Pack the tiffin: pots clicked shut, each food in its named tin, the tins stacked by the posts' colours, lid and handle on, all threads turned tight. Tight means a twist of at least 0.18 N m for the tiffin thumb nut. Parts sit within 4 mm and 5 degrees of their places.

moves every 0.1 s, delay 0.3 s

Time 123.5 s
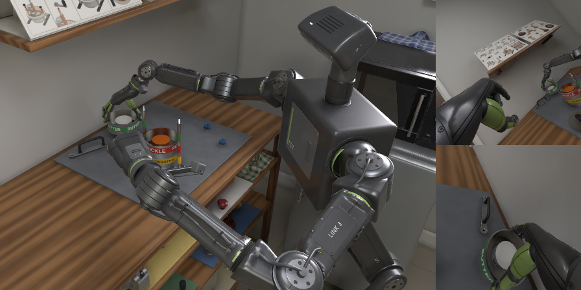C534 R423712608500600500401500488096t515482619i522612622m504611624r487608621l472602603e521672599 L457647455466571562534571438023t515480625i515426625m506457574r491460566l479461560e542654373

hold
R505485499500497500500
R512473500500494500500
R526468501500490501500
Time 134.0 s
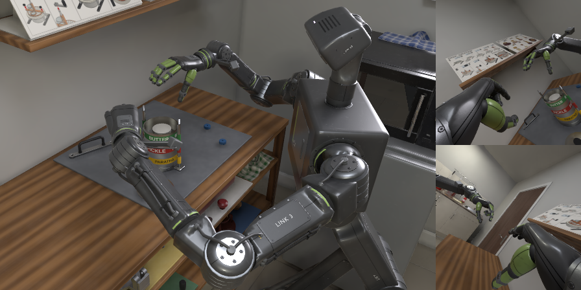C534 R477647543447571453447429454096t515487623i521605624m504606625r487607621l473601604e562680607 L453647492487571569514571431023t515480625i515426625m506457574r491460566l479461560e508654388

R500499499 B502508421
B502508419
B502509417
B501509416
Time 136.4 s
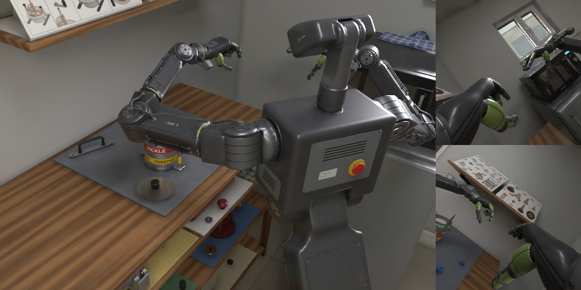C534 R582647599435571528435429528096t515487623i521605624m504606625r487607621l473601604e676680549 L526647598557571542443571458023t515480625i515426625m506457574r491460566l479461560e455654504

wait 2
Lt500502500i500496501m500500503
Lt500512501i502486502m499497519
Lt500523501i505476501m498476542
Lt500528498i508474498m499453546
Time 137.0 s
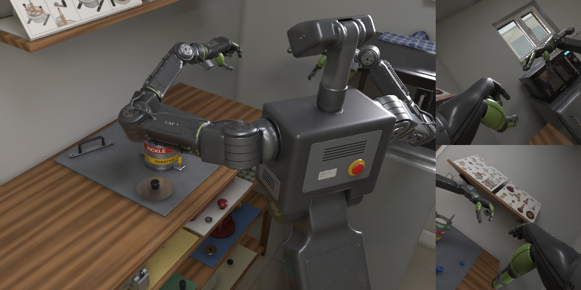C534 R582647599435571528435429528096t515487623i521605624m504606625r487607621l473601604e676680549 L526647598557571542443571458024t515480625i515426626m506457575r491460566l479461560e455654504

Lt501521497i506482497m501442530
Lm502465510
Li501497499m502479500
hold
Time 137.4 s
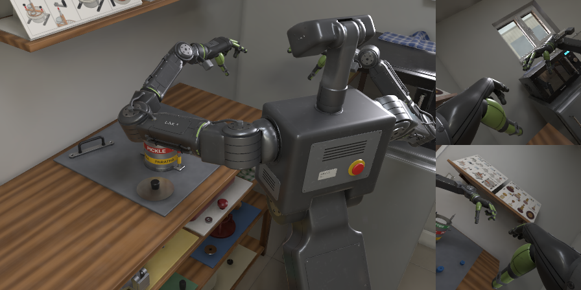C534 R582647599435571528435429528096t515487623i521605624m504606625r487607621l473601604e676680549 L526647598557571542443571458087t515508624i522397625m505415625r491460566l479461560e455654504

Lm500494500
hold
hold
Le505513504
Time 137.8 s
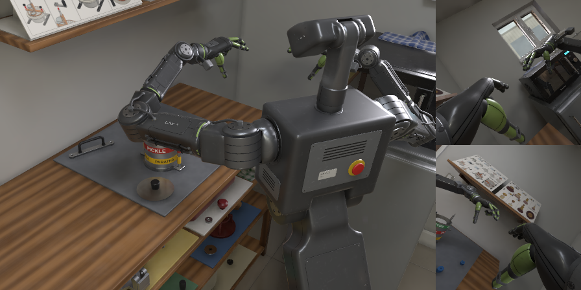C534 R582647599435571528435429528096t515487623i521605624m504606625r487607621l473601604e676680549 L526647598557571542443571458096t515512623i523394624m506394625r491460566l479461560e455654504

Le509523506
Le512526508
Le513523509
Le515524509
Le518524511
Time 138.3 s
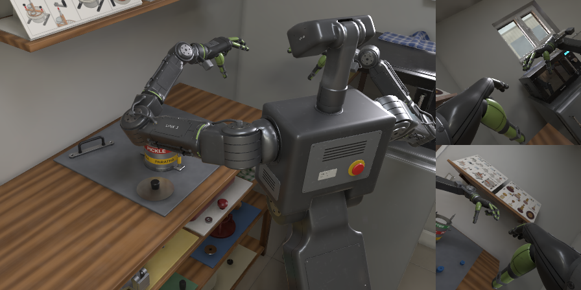C534 R582647599435571528435429528096t515487623i521605624m504606625r487607621l473601604e676680549 L526647598557571542443571458096t515512623i523394624m506394626r491460566l479461560e459661506

Le520524511
Le522522512
L499499499e523520512
Le515512508
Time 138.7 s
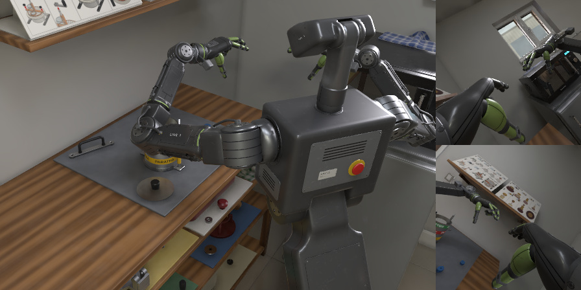C534 R582647599435571528435429528096t515487623i521605624m504606625r487607621l473601604e676680549 L526647598557571542443571458096t515512623i523394624m506394626r491460566l479461560e466672510

hold
hold
L497498497500499500500t500499501i501501501m500501500
L488499491498498500500t500488501i501512501m500512500
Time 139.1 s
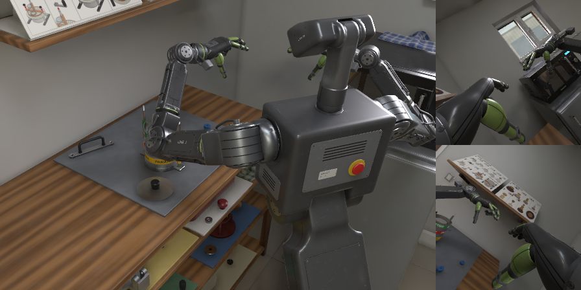C534 R582647599435571528435429528096t515487623i521605624m504606625r487607621l473601604e676680549 L526647598557571541443571458096t515512623i523394624m506394626r491460566l479461560e472677513

L477500483495496501500i500512501
L468504475493495501500t500486501i500513500m500511500
L462509469491493500500i500511500m500511500
L460511466490492500500t499495499i500512500m500512500
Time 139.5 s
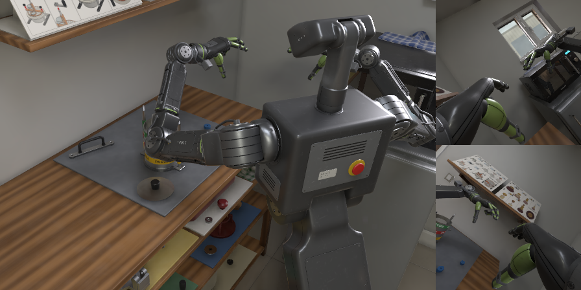C534 R582647599435571528435429528096t515487623i521605624m504606625r487607621l473601604e676680549 L522647596556572541444570455091t515507624i524402626m506400626r491460566l479461560e469677510

L461513464489492500500t499490500i500512500m500512500
L463514464489492499500t500489500i500505500m500506500
L465516464488492499500t500490500i500504500m500505500
L466517464488492499500t500499500i500503500
